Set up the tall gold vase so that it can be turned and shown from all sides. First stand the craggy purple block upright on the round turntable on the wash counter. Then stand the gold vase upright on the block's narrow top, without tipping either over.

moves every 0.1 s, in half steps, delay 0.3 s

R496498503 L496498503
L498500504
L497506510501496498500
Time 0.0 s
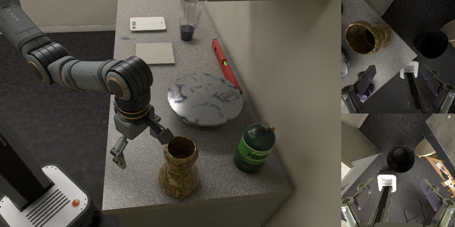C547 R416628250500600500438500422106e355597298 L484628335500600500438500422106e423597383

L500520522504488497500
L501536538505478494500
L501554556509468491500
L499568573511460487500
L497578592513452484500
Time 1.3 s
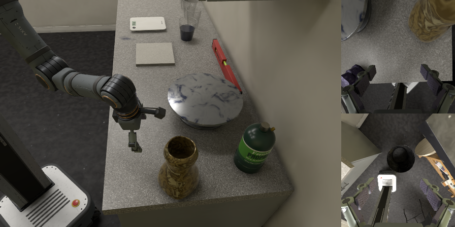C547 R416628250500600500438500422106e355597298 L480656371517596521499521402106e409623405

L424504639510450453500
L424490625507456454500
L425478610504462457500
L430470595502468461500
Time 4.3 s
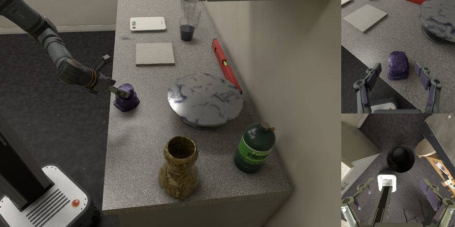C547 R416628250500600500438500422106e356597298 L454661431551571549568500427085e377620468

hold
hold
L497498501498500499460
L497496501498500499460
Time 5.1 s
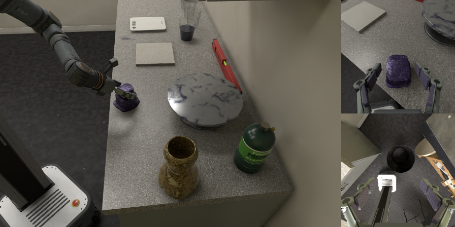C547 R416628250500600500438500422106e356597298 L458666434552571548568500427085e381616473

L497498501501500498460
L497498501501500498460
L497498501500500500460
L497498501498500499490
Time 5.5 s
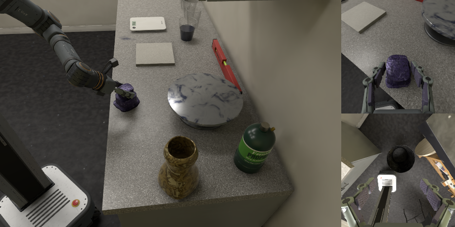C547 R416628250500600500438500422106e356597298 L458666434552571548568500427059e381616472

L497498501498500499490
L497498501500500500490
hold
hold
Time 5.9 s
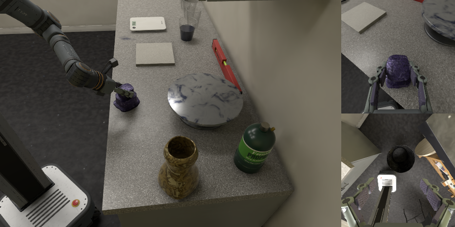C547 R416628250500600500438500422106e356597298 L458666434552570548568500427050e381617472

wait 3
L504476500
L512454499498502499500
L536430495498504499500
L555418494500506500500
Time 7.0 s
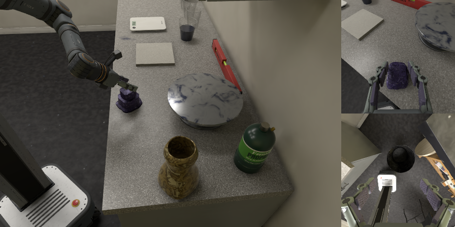C547 R416628250500600500438500422106e356597298 L464656433553571546566500425051e392608477

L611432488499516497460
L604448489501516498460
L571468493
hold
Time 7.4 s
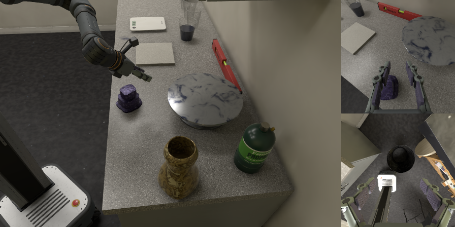C547 R417628250500600500438500422106e356597298 L481643432556571543561500421041e411591479

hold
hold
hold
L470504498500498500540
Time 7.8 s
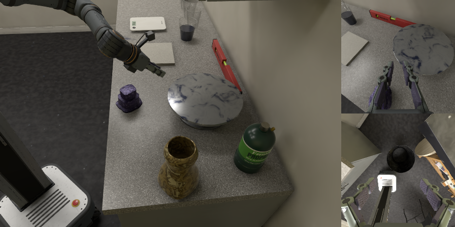C547 R417628250500600500438500422106e356597298 L492638430558571540556501417018e414594475

L443514494500496500540
L410526488500492500540
L389534485500490500540
L375540482500490500540
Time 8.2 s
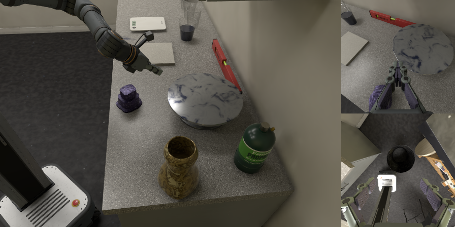C547 R416628250500600500438500422106e355597298 L491638430558571540556500417000e414594476

L369542481500490500540
L370542482500490500540
L377538483500488500540
L397532487500490500540
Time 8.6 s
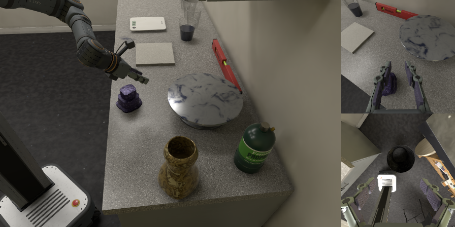C547 R416628250500600500438500422106e356597298 L473644427557571543560500420043e406602476

L418524490500492500527
L449514495
hold
L493500501500498500500
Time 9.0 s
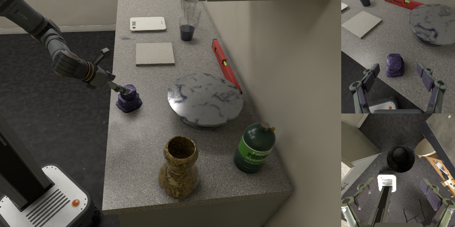C547 R416628250500600500438500422106e356597298 L454651424554571545564500423099e381621466

L499500502
hold
hold
L508512511500500500479
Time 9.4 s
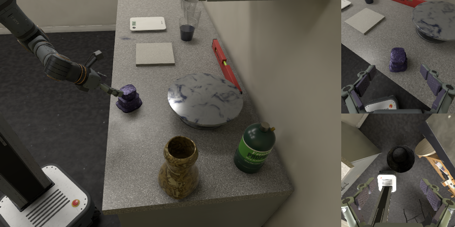C547 R416628250500600500438500422106e356597298 L450652423554571546565500424105e370625461

L521528521500502500500
L533544532
L538550535500502500500
L537548534
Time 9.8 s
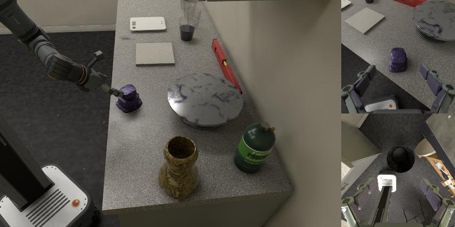C547 R416628250500600500438500422106e356597298 L451653424553571546566500425105e371625461

L532540529
L526534524
L521530521
L513520515
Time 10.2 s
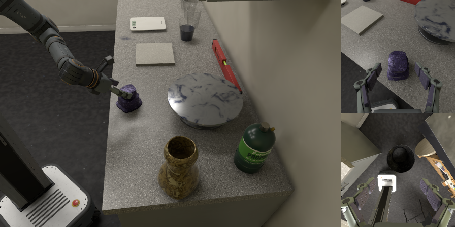C547 R416628250500600500438500422106e356597298 L457661429554571546565500424084e378620469

hold
hold
L498498499500502500460
L498498499500502500460
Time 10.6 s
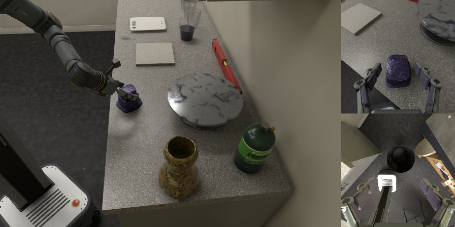C547 R416628250500600500438500422106e356597298 L461666433554571546565500424084e382617472

L498498499500500500460
hold
L497498501500500500460
L497496501500500500460
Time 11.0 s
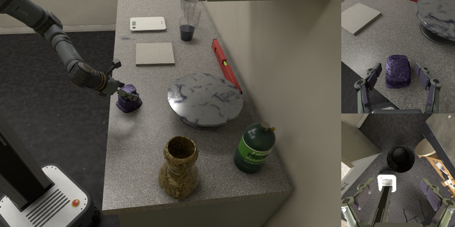C547 R416628250500600500438500422106e356597298 L461667433554571546564500423081e382617472

L497496501500500500460
L497496501500500500490
L497496501500500500490
L497496501500500500490
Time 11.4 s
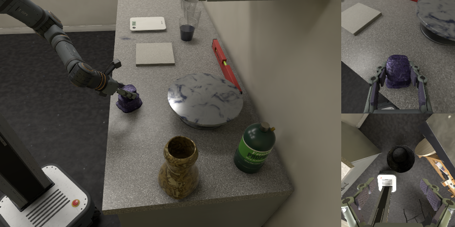C547 R416628250500600500438500422106e356597298 L461667433554571546565500424050e382617472

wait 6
L496496498
hold
hold
hold
L504472500
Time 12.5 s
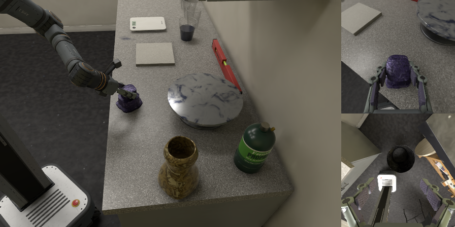C547 R416628250500600500438500422106e356597298 L461667433554571546565500424050e382616472

L514448498501502498500
L539422497501504498500
L561408495500506500500
L582400492500508500500
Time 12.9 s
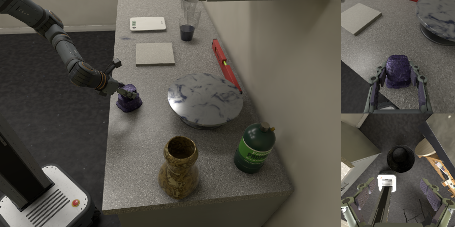C547 R416628250500600500438500422106e356597298 L462665433554571546565500424050e383616472

L595398489500510500500
L606406488501512498500
L615418488501516498500
L623438487499518497500
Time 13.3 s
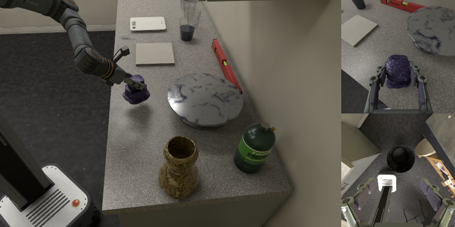C547 R416628250500600500438500422106e356597298 L472651431555571544562500421050e400603478

L629456488499520497500
L634474486499522497500
L638486484502524496500
L639494482502524496500
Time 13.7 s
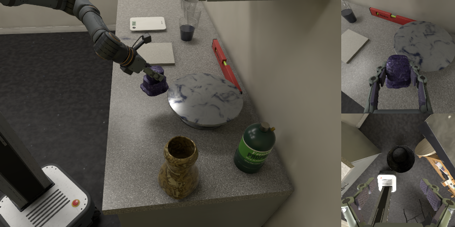C547 R416628250500600500438500422106e356597298 L492639429558571539555501417050e413594476

L637498481502524496500
L628502481501522498500
L614504483501518498500
L592510486501512498500
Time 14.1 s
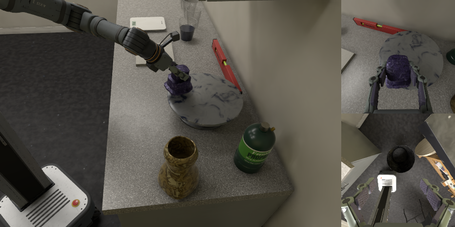C547 R417628250500600500438500422106e355597298 L516637428563571532545500411050e416605464

L569514487
L540512491
L514506494501504498500
L500502496
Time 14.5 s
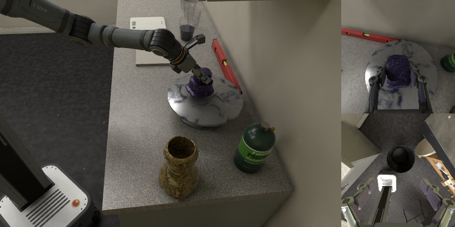C547 R417628250500600500438500422106e355597298 L535638426565571526537500407050e424608448

hold
hold
hold
hold
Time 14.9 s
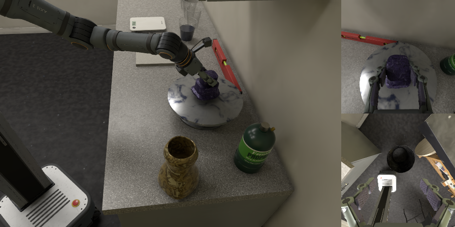C547 R417628250500600500438500422106e355597298 L539640425566571525535500406050e426608442

hold
hold
L494494499
hold
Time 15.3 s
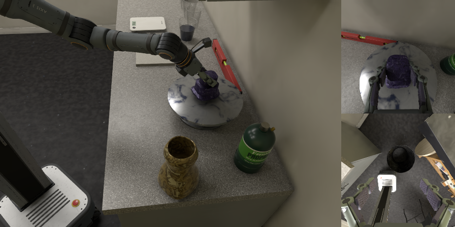C547 R417628250500600500438500422106e355597298 L539640425566571525535500406050e426608442

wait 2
L496510500
L496524500
L496530500
L496524500
L496514500
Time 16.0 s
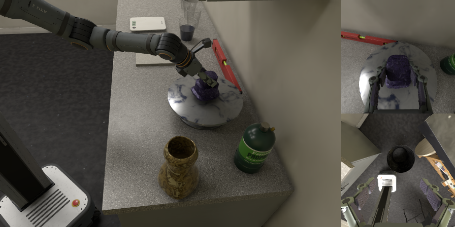C547 R416628250500600500438500422106e355597298 L539641425566571525535500406050e426608442

L496504500498500499534
L496498500
hold
hold
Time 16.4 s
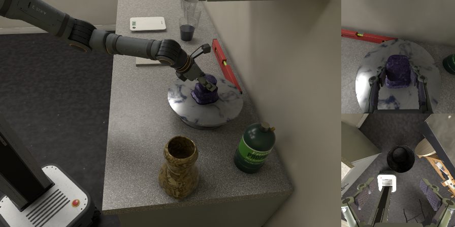C547 R417628250500600500438500422106e355597298 L539646425566571525535500406050e425610441

hold
hold
hold
hold
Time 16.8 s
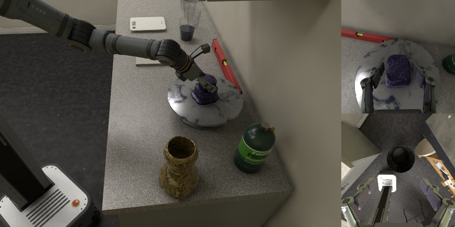C547 R416628250500600500438500422106e355597298 L539646425566571524535500406078e425610441

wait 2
L471488490500500500522
L445478481
L412468465501502498500
L394464452502506496500
L392474430501518494500
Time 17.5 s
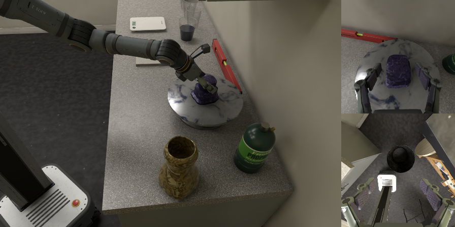C547 R416628250500600500438500422106e355597298 L538646424566571524535500406084e425610442

L397490411500530491500
L410506397499540488500
L418514392498544486500
L423516390496546485500
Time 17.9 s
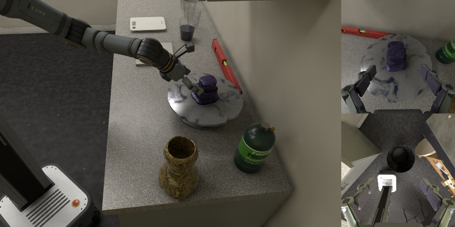C547 R416628250500600500438500422106e355597298 L524641417569569522531500405106e418613450

L423518390497548483500
L423516390497548483500
L422516392497548483500
L423516390497548483500
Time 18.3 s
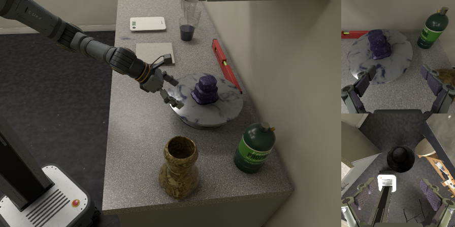C547 R416628250500600500438500422106e356597298 L510642400577564505509498400106e408619452

L423518390499548484500
L426516394499548484500
L427516399498546486500
L439512416497538487500
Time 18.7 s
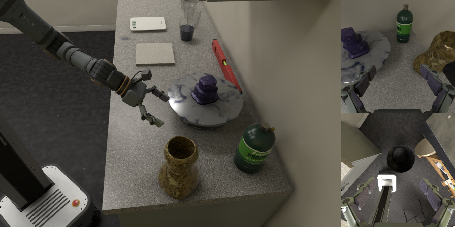C547 R416628250500600500438500422106e356597298 L498645382581556483482497402106e395627449

L451510433496530489500
L470504458
L483502480499510497500
hold
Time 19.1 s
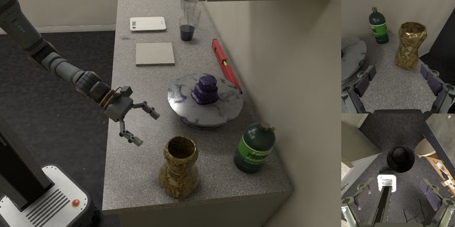C547 R416628250500600500438500422106e356597298 L487648365579550463458500409106e383632442

hold
hold
hold
hold
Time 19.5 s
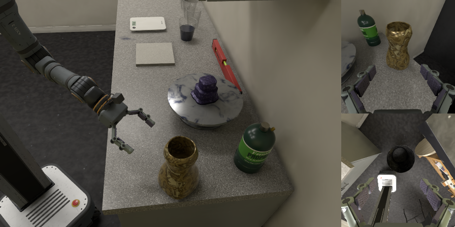C547 R416628250500600500438500422106e356597298 L483649360577547457451500413106e379633439

hold
L499498502
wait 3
L519502489
L543506477
L568512462
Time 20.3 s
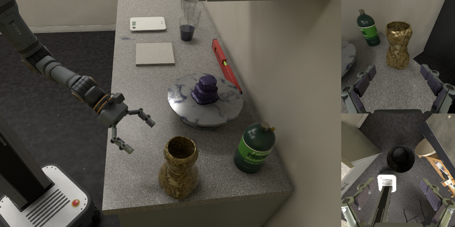C547 R416628250500600500438500422106e356597298 L483649360577547457451500413106e380633439

L584516453
L587514452
L579510454
L569504461
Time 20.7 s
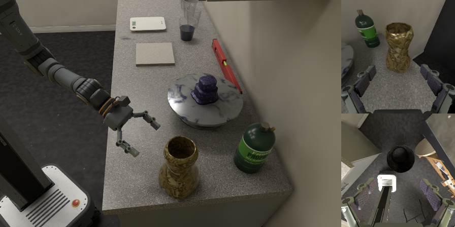C547 R416628250500600500438500422106e356597298 L489650357577547457451500413106e384633435

L560500465498502499500
L554498469
L547496472
L531496482500500500500
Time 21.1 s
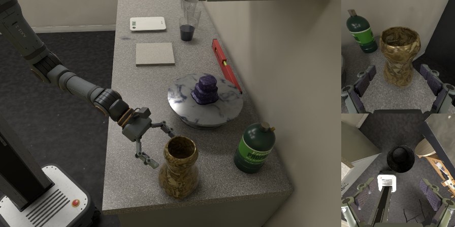C547 R417628250500600500438500422106e356597298 L503653349577547457451500413106e394632424

hold
hold
L497498501500500500460
L497498501500500500460
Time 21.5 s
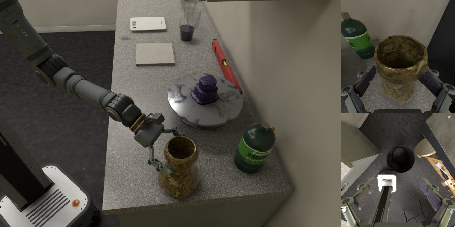C547 R416628250500600500438500422106e355597298 L512653345577547456450500413106e402629418

L497498501500500500460
hold
L498498499500500500460
L497498501500500500460
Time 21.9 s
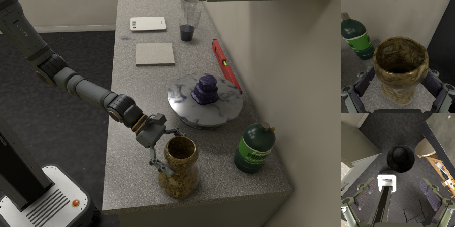C547 R416628250500600500438500422106e355597298 L512653344577547456450500413106e402629417

L497498501500500500460
L497498501500500500490
L497498501500500500490
L497498501500500500490
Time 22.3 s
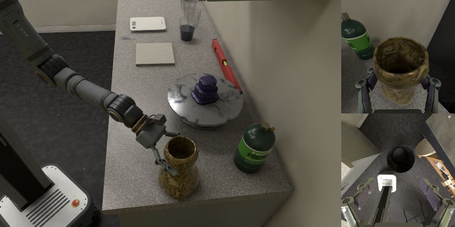C547 R416628250500600500438500422106e355597298 L512653344577547456450500413081e402629417

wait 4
L499476506500498500500
L503450517500496500500
L511420537501490498500
L517402555499486497500
L522390573499482497500
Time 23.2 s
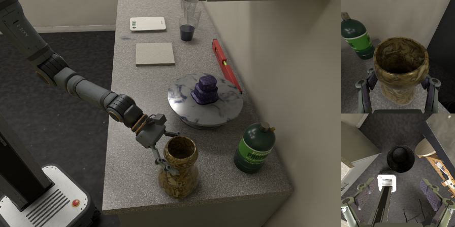C547 R416628250500600500438500422106e355597298 L512652345577547456451500413081e402629417

L526384582498480499500
L530382584498480499500
L530382584501478498500
L529382586501478498500
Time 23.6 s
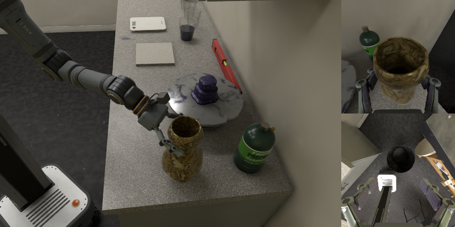C547 R416628250500600500438500422106e355597298 L515637353580547462457500410081e405627422

L528382588501476498500
L531388594501474498500
L531400603501468498500
L537418614499462497500
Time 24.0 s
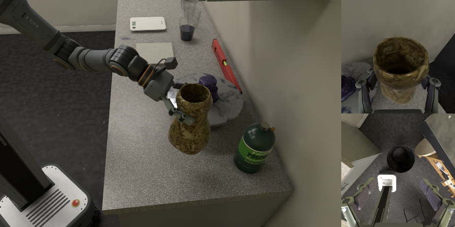C547 R417628250500600500438500422106e355597298 L521619367583547472468500405081e413622431

L539438623499456497500
L540460625501452498500
L539478624501450498500
L538488622501450498500
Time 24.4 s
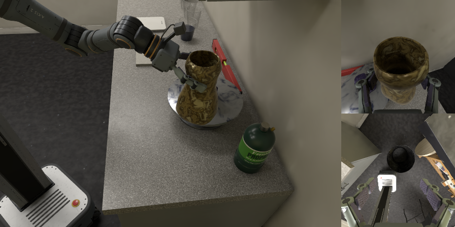C547 R416628250500600500438500422106e355597298 L526604384587548487486500401081e421614440

L538492622501450498500
L536496616501454498500
L531502609501460498500
L525508593501472498500
